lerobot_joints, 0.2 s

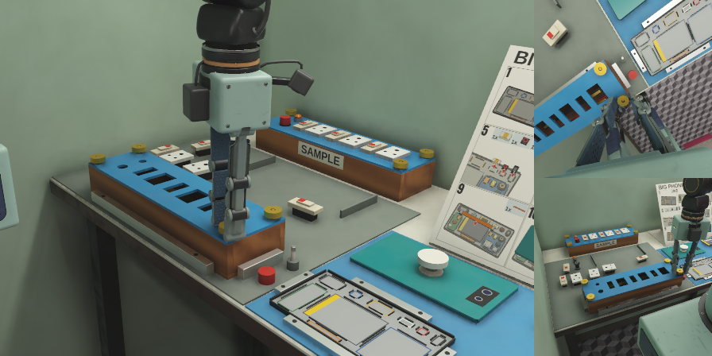R joints 53 29 34 135 -36 26 -151, 336 -124 884, -1 2 -100, -31 -95 -1, 30. Torso joints 392. Base. Camera -69 -619 1200, 64 67 -38, 73 -68 2
{"j1.pos": 53.2, "j2.pos": 28.9, "j3.pos": 33.9, "j4.pos": 134.9, "j5.pos": -36.3, "j6.pos": 26.1, "j7.pos": -150.9, "grip.pos": 22, "t1.pos": 392.1, "forward.pos": 0.0, "left.pos": 0.0, "turn_left.pos": 0.0}

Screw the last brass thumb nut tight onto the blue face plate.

{"j1.pos": 52.1, "j2.pos": 28.1, "j3.pos": 33.2, "j4.pos": 136.5, "j5.pos": -39.7, "j6.pos": 23.8, "j7.pos": -152.0, "grip.pos": 22, "t1.pos": 392.0, "forward.pos": 0.0, "left.pos": 0.1, "turn_left.pos": 0.0}
